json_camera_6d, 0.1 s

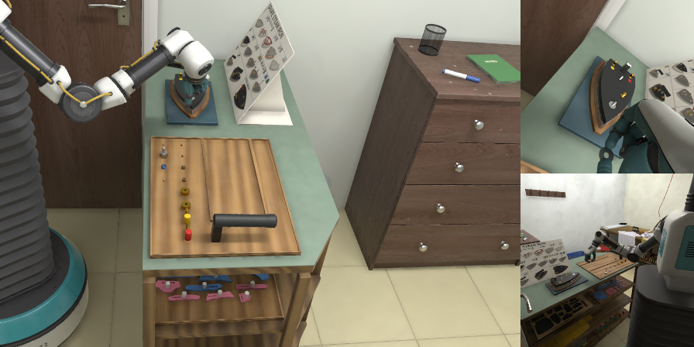R -216 -211 1618, -14 78 61, -7 -62 78, 5, tips 17 31 107, 18 59 108, 7 43 69, -10 41 61, -22 40 55. Base. Camera 979, 13 -78 -61
{"arm": {"position": [-0.216, -0.211, 1.618], "rotation": [-0.988, -0.062, -0.145, -0.075, -0.624, 0.778], "gripper": 0.005, "thumb": [0.017, 0.031, 0.107], "index": [0.018, 0.059, 0.108], "middle": [0.007, 0.043, 0.069], "ring": [-0.010, 0.041, 0.061], "little": [-0.022, 0.040, 0.055]}, "base": [0.000, 0.000, 0.000]}

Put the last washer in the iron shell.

{"arm": {"position": [-0.218, -0.238, 1.651], "rotation": [-0.991, -0.118, -0.056, 0.029, -0.615, 0.788], "gripper": 0.003, "thumb": [0.017, 0.032, 0.106], "index": [0.018, 0.057, 0.108], "middle": [0.006, 0.043, 0.069], "ring": [-0.010, 0.041, 0.061], "little": [-0.021, 0.040, 0.055]}, "base": [0.000, 0.000, 0.000]}
